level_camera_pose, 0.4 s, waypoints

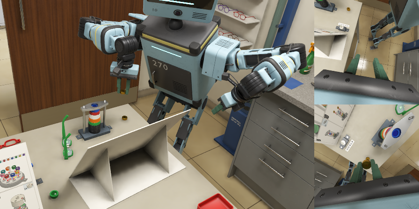R -67 684 1144, -1 100 1, -100 -1 7, 24. L 324 653 1019, -31 84 44, 81 0 58, 40. Base. Camera 888, 6 54 84, 99 -12 0
R483671536499600501400499507024 L581663505469584544581500558040 B500500500

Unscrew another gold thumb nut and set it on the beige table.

R494693541500600501400500507012
